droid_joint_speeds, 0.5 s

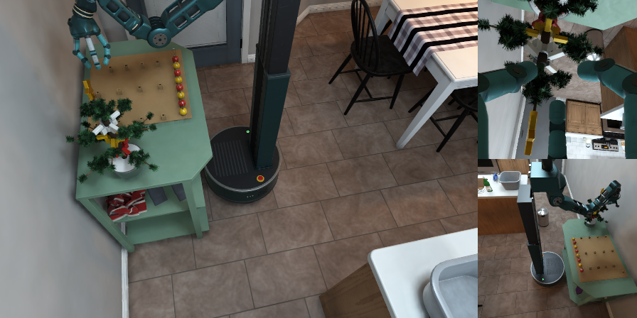R joints -9 53 96 8 -111 -141, 587 170 1276, -6 47 -88, -96 22 18, 46, tips 0 -31 152, 27 16 152, -27 16 152. Torso joints 830. Base. Camera 288 1121 2048, -12 -52 -85, -98 20 2

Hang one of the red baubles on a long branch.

[0.33, -0.18, -0.18, -0.09, -0.06, 0.01, 0.69, 0.000, 0.000, 0.000, 0.000, 0.000, 0.000, 0.000, 0.000, 0.000, 0.000, 0.000, 0.000, 0.000]
